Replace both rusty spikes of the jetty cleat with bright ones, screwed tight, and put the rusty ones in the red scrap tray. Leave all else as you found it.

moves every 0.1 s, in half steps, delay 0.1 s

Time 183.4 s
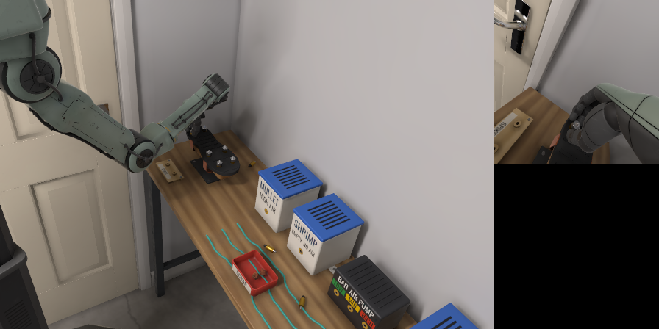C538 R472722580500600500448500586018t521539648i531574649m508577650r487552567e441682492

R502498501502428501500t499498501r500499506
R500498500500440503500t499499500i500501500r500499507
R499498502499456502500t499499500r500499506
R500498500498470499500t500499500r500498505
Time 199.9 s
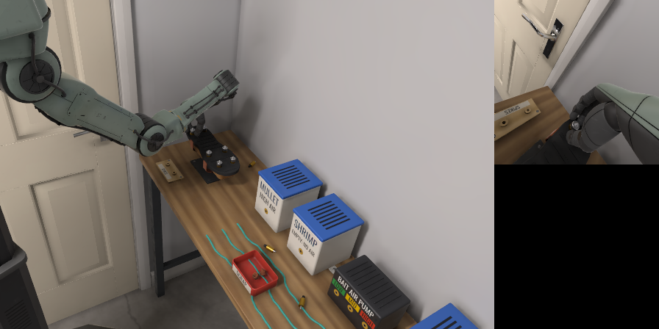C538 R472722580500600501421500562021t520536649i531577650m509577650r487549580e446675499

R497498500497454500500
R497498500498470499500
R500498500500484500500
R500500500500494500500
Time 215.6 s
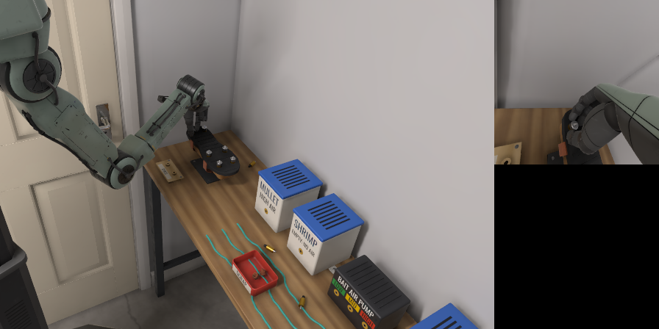C538 R472722580501600499505501600019t520537648i531574650m508576650r487552567e429691483

R500502500500422503500i500502500r500499504
R500500500500420503500t500499501r500498506
R502498501500420503500r500499506
R502498501502422501500r500499506
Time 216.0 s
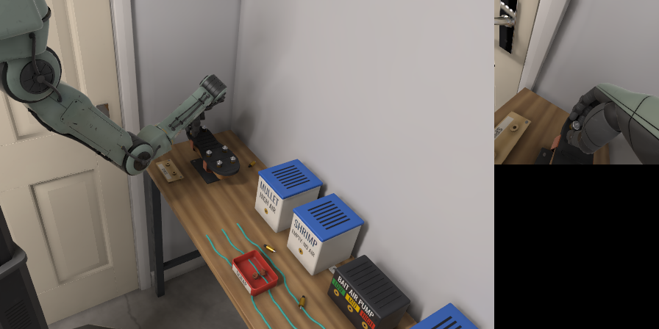C538 R472723580501600500449501586020t520537648i531576649m508576650r487550573e439683491

R502498501500426500500
R500498500499436502500t499498500r500499502
R499496502500452503500
R500498500500468500500m501500500r500500501
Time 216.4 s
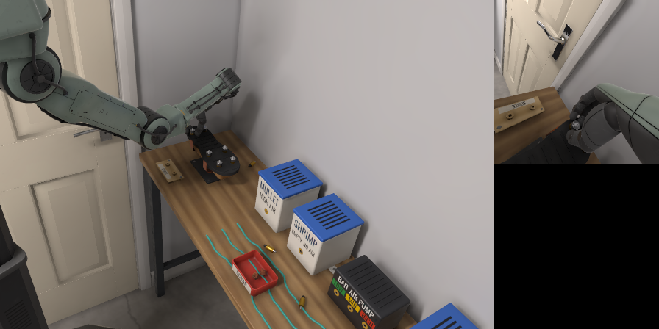C538 R472723580500600500411500546021t520536648i531576649m508576650r487549578e449669503

R500498500500482500500r500500501
R498498499500490500500
hold
hold
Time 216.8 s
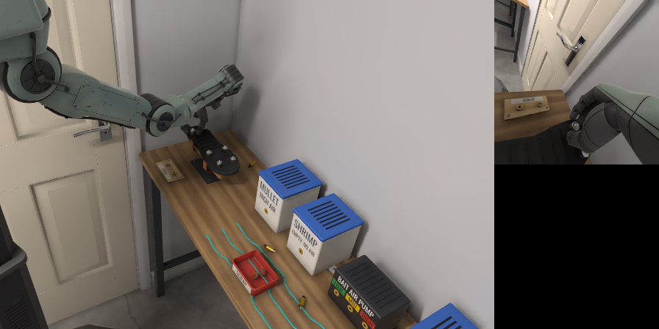C538 R472722580500600500405500530022t519535648i531576649m508576650r487549579e451664507

Rm500499500
R499502502t500504500i499497500m500495500
R499502502500502500500
Ri500496500m500495500
Rt500503500i500496500m500495500
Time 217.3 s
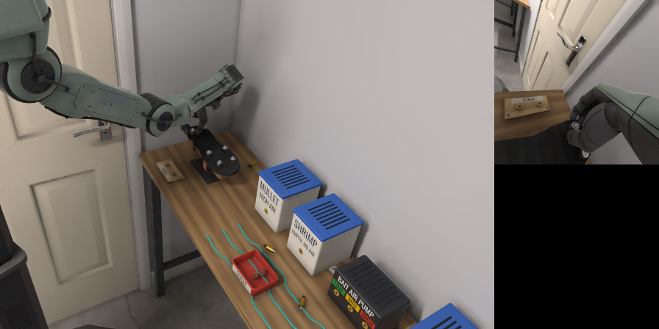C538 R472723580500600500405500531016t519538648i531574650m509573650r487549579e451664508

Rt500499500m500499500
R500500500500502500500i500496500
R500500500500508500500i500496500
R500500500500520500500i500496500
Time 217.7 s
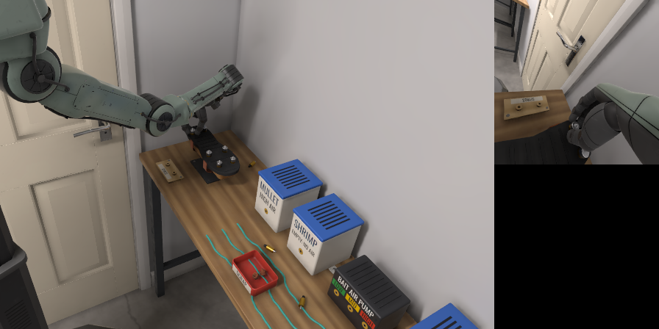C538 R472722580500600500405500531014t519538649i531571650m509571650r487549579e451664507

R501500498500534500500t500503499i500500499m499498499
R501500498500548500500t501507499i499499499m499496499r500500497
R500500500500562500500t501510498i499498499m499494498
R500500500500570500500t501510498i499496499r500500496
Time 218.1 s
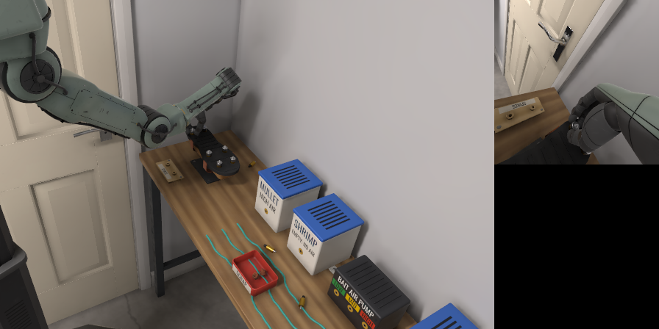C538 R472722580500600500413500549013t519538648i531569650m508571650r487549579e447672501

R498500499500572500500t501510497i499495498m500494497r500500497
R498502499500572500500t501511497i499494498m500494497r500500497
R498502499500574500500r500500497
R498500499501574498500r500501497
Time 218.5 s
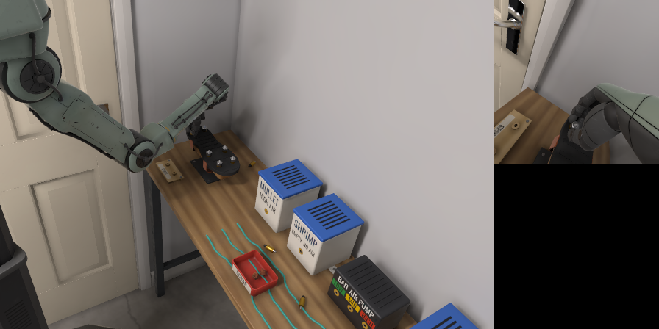C538 R472723580500600499457500590009t519541648i531569649m508570650r487549574e438685490

R498500499501574498500r500501497
R497500500500572500500
R497500500500568500500r500501497
R498502499498568499500
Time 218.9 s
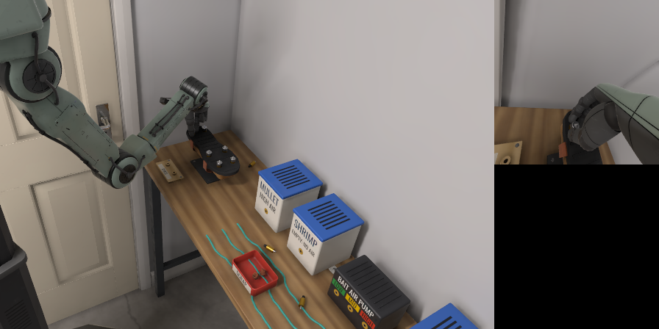C538 R472722580499600500513500599009t519541648i531569649m508570650r487550571e427692482

R497500500498568499500
R497500500498560499500r500501498
R498500499498548499500
R498500499498534499500
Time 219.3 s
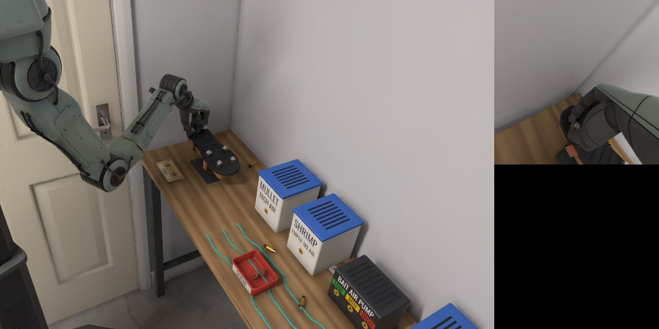C538 R471722580499600500559500581009t519541648i531569650m508570650r487551568e421694481

hold
hold
R500500500498500499500
hold
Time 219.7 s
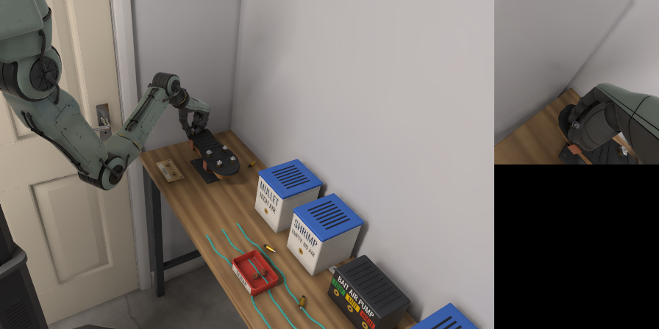C538 R471722580500600501571500571009t519541648i531569650m508570650r487551567e419694482

Rt502508497i499495498
Rt501505499i499497499m500497499
R498498499t500501500i500499500m500499500
R498494499500496500500t500499500i500501500m500501500
R498494499500490500500i500501500
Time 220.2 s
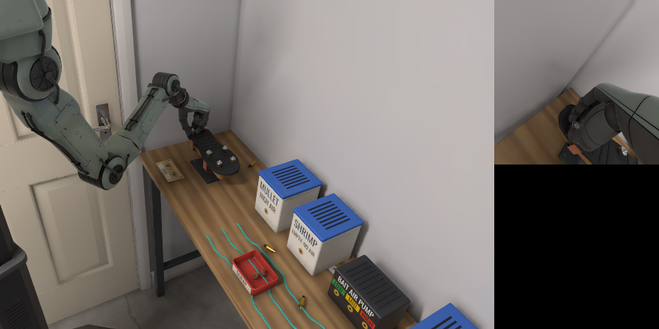C538 R471722580500600500571500571011t519541648i531570650m508571650r487551567e419694482

R500494500500484500500t500499500m500501500
R500496500500474500500t500499500i500501500
R501498498500460500500t500496500i500504500m500504499
R501502498499444502500
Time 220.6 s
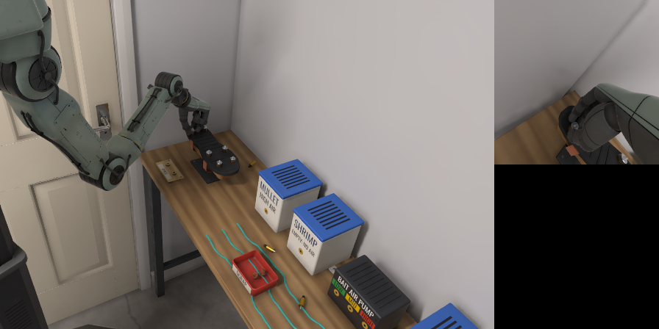C538 R471721580500600500561500579014t519539648i531571650m508573650r487551567e420694481

R501502498500434503500t500498500
R501502498502432501500i500502500r500498505
R501504498500432500500t501500500r500497507
R502504501500430500500r500498509
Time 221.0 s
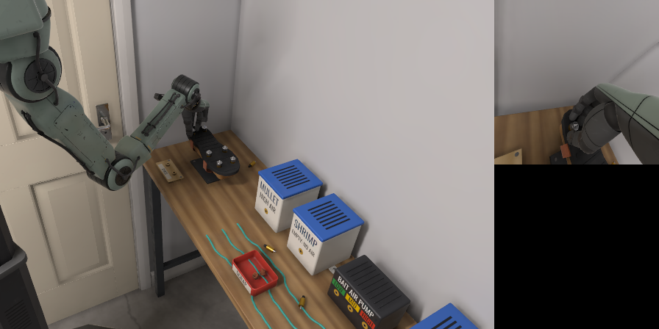C538 R471722580500600500518500598020t519536648i531575650m508576649r487551568e426693481

R502504501500426503500r500499507
R503502500500426503500r500500505
R503500500499426502500r500500503
R502500501499426502500r500500502
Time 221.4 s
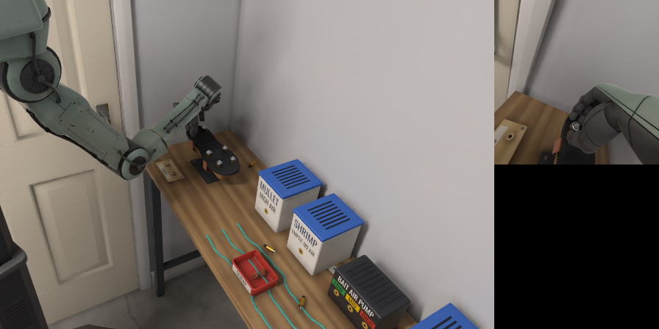C538 R472723580500600500462500593021t519536648i531576650m508576649r487548578e436686488

R502500501500426500500
R500500500500430500500
R500498500500434500500
R500498500500446500500i500501500
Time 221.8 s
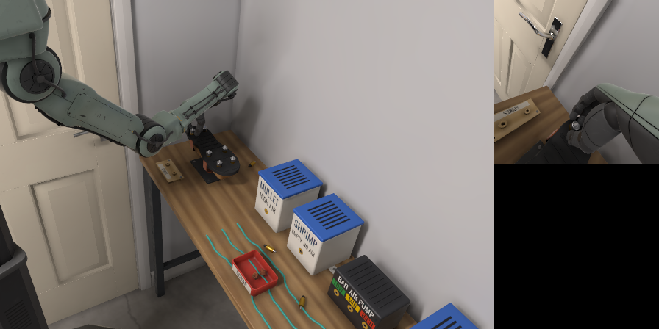C538 R472723580500600500418500558021t519536648i531576650m508576649r487548580e447674500

R499498502499462502500
R500500500498476499500
R500500500498486499500
R500500500500494500500
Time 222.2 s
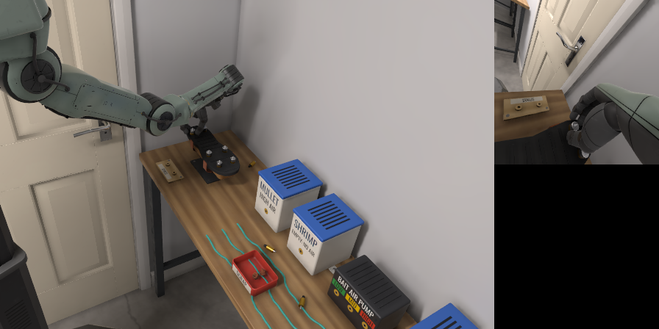C538 R472723580500600500404500529021t519536648i531577650m508576649r487548580e451663508

Rt500499500
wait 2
Rt500501500i500498500m500499500
Rt500504500i500495500m500496500
hold
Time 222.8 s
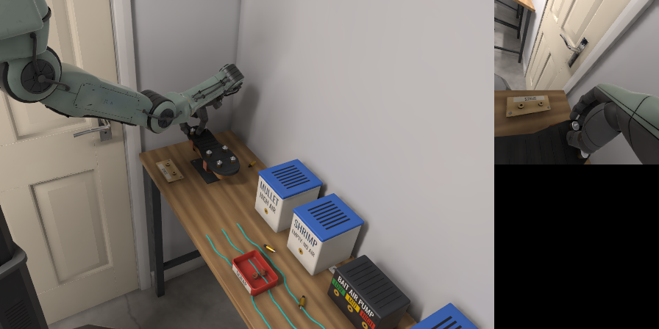C538 R472723580500600500404500526022t519536648i531577650m508576649r487548580e451662509

R502500501500502500500i499495500m500496500
Rt500503500i499495500m500496500
Ri500495500m500496500
R500500500500502500500t500498500i500500499m500496500
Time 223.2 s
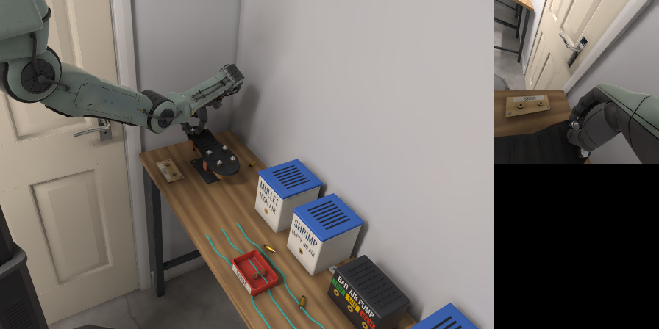C538 R472723581500600500404500527014t520539648i531572650m508572649r487548580e451662509

R500500500500506500500t500501500i500497499m500500499
R501500498500520500500t501507498i499495498m500498498r500500498
R501500498500534500500t501510497i499494498m500497498r500500496
R500500497500550500500t501509498
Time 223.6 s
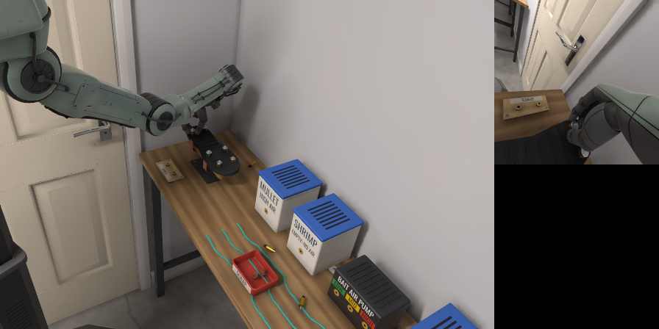C538 R472723581500600500406500534012t520539648i531570650m508570649r487548579e450665507

R498500499500560500500r500500496
R498500499500568500500t502508498i499494499m500496499r500500497
R498500499500572500500t502510497i498494498r500500497
R498500499500574500500t503512497i498493498m500495498r500501497
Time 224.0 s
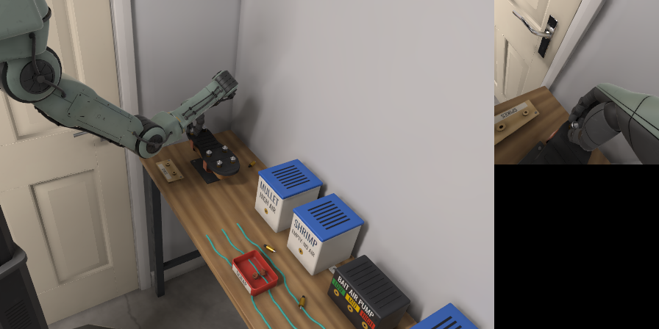C538 R472723580500600500430500572010t519541648i531569650m508570649r487548574e444678496

R498500499501576498500r500501497
R498500499501574498500r500501497
R498500499500572500500r500501497
R497500500500562500500
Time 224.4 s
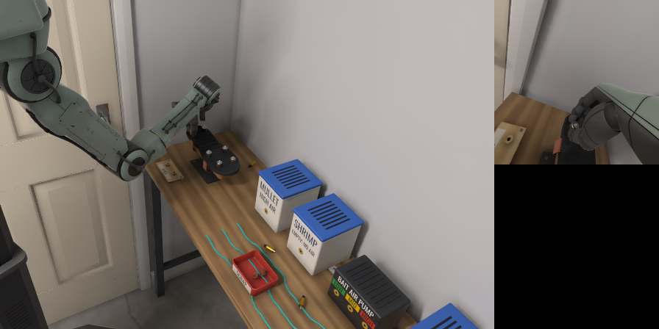C538 R472723580500600500481500598009t519541648i531570650m508569649r487549571e433689485

R497500500501548498500
R497500500500530497500i499492497r500502498
R499500502498512499500
hold
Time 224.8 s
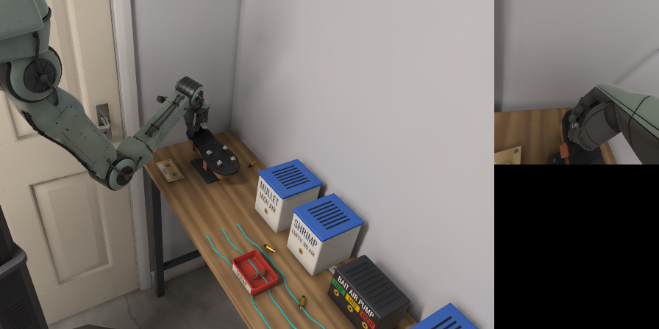C538 R472723580500600501517499599009t519541648i531570650m508569649r487550569e426693481

hold
R498500499t502507498i499496499m500497499
R498500499500498500500t501502500i500499500m500499500
R500500500500494500500t500499500i500501500m500501500
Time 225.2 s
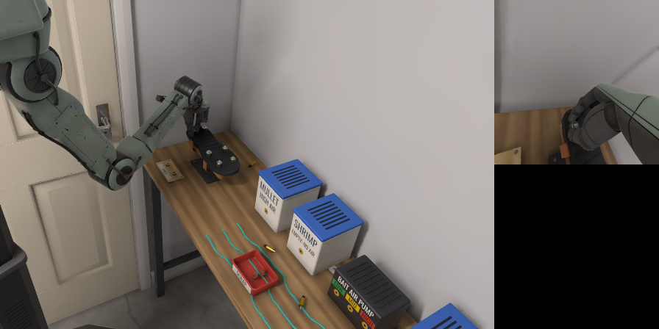C538 R472723580500600500520500598009t519541648i531569650m508569649r487552567e426693481

R500500500500488500500
R498500499500476500500t500499500m500501500
R500500500500464500500t500499500i500501500m500501500
R500502500500448500500t500497500i500503500m500503500
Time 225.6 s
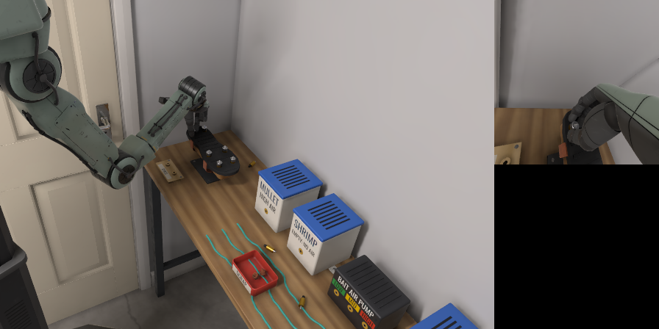C538 R472723580500600500505500600013t519539649i532571650m508571649r487552567e428692482

R500500500500434500500t500495500i500505500m500505500
R503500500499428502500i500504500
R503500500499428502500t500498500i500503500r500499503
R502500501500426500500r500498505
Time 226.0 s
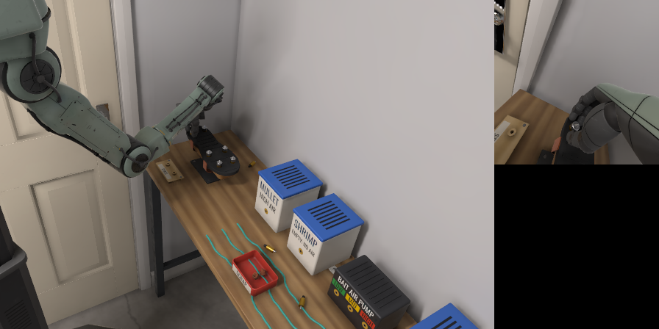C538 R472723580500600500456500590021t519535649i532575650m508576649r487552567e437686488

R502500501500430500500r500498504
R503498500499446502500
R503498500499464502500
R500500500500480500500
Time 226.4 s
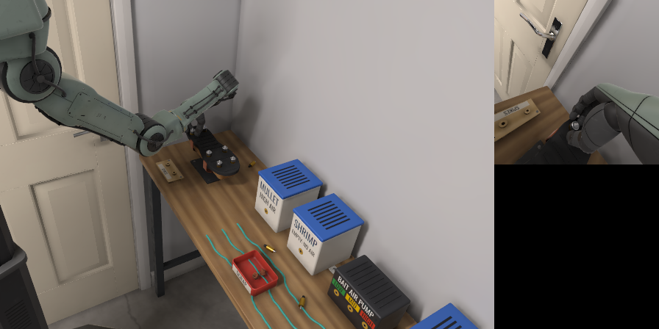C538 R472723580500600500420500560021t519536648i532576650m508576650r487550571e446675499

R500500500500490500500
Rr500499503
hold
R500500500500500500500i499500500r500499504
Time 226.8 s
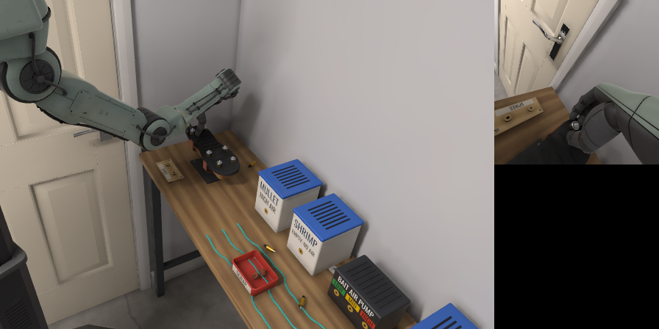C538 R472723580500600500416500554022t519535649i532576650m508576650r487550572e448672501

Rr500500502
Rt500501500i499498500m500499500r500500505
Rt500505500i500495500m500496500
Ri500495500
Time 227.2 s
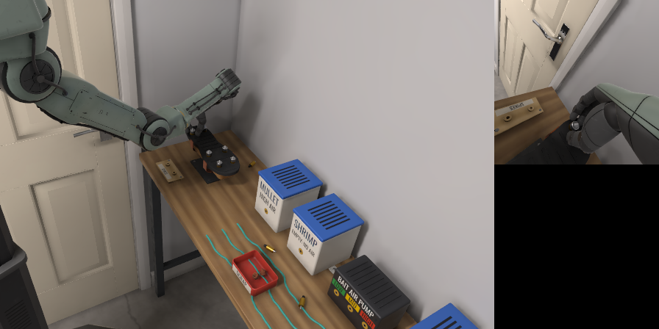C538 R472723580500600500416500554021t519536649i531575650m508576650r487549577e448672501

Rt500505500i500495500m500495500
R498500499500502500500t500504500i500495500m500495500
Rt500499500i500499500m500495500
Rt501503499i500498499m500499499
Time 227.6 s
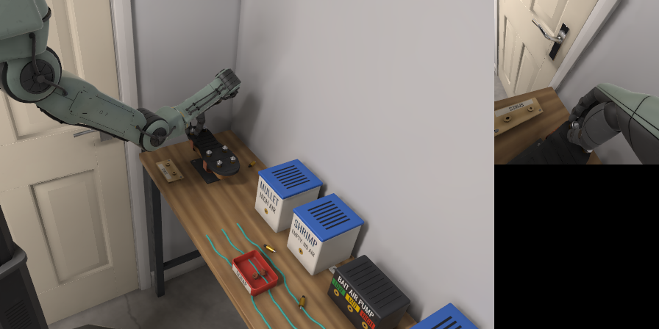C538 R472723580500600500416500555012t519540649i531571650m508571650r487549579e447672501

R500500500500502500500t502509497i499497498m500498498r500500498
R500500500500508500500t502514496i499494498m499496497r500500496
R500500500500522500500t501510497i499496499m500497498
R500498500500536500500r500500497
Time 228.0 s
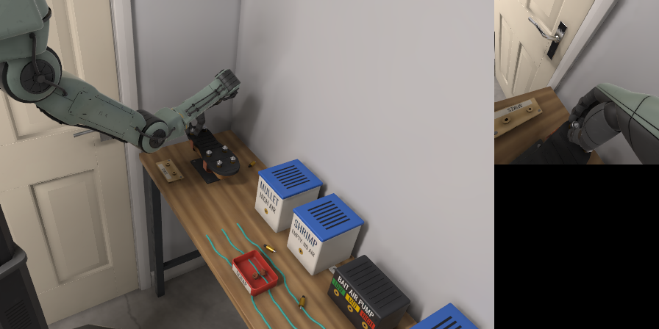C538 R472723580500600500419500559010t519541648i531570650m508571649r487549577e447673500

R498498499500556500500m500497499r500500497
R498500499500572500500t502510497i499495498m500496498r500500497
R498500499501576498500t502511497i499494498m499495498r500500497
R498500499501576498500t502513497m499494498r500501497
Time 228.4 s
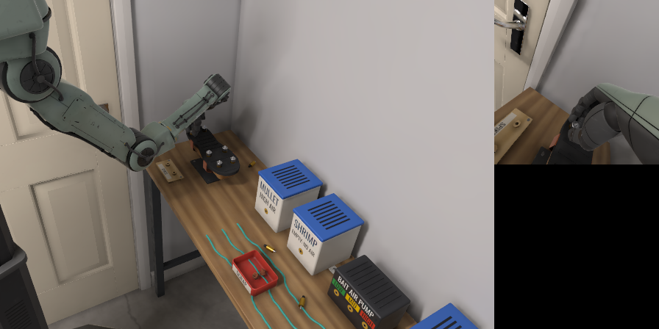C538 R472723580500600500454500589010t519541648i531570650m508571649r487549573e440683491

R497498500500574500500r500501497
R497500500500572500500t503513496i498493498m500494498r500501497
R499500502501566498500r500501497
R499500502501554498500
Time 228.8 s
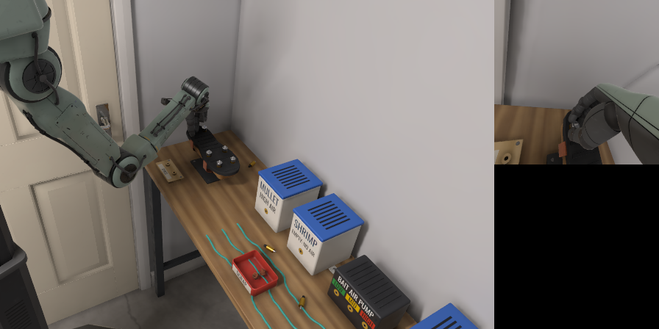C538 R472723580499600500509500600009t519542648i531569650m508571649r487550569e429691483

R500500500500536500500
R500500500498516499500
hold
Rt502509498i499495499m500496499r500501499
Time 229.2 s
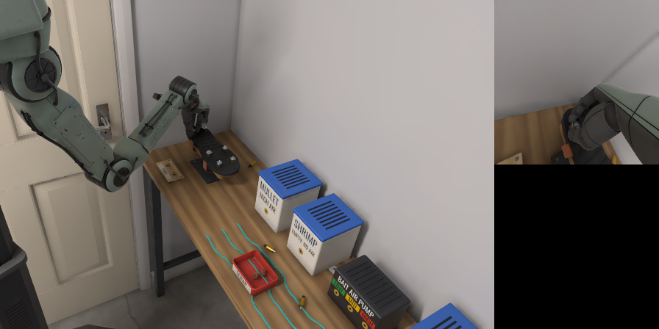C538 R472723580500600500531500595009t519542648i531570650m508570649r487551568e424694480

hold
Rt501505499i499497499m500498499
Rt500501500i500500499m500500499r500499501
R500500500500498500500t500500499
R500500500500492500500t500500499i500501500m500501500
R500500500500482500500t500499499i500501500m500501500
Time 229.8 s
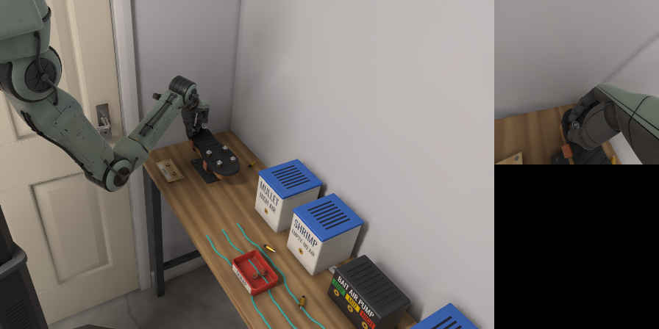C538 R472723580500600500531500595012t519540649i531571650m508571649r487551568e424694481

R500500500500470500500t500499500i500501500m500502500
R500500500500458500500t500496500i500505500m500505500
R501500498499442502500t500496500i500506500m500506500r500499505
R503500500499430502500t501497500i500505500m500504500r500498507
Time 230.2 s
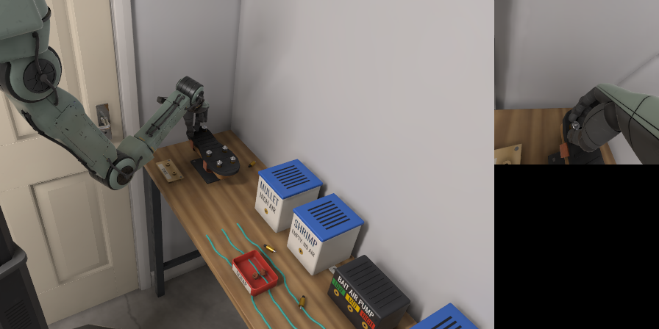C538 R472723580500600500513500599014t519539648i531572650m508573649r487551568e428692482

R502500501500426500500i500502500m500501500r500498509
R502500501502424501500r500499507
R502500501499422502500
R503500500499422502500
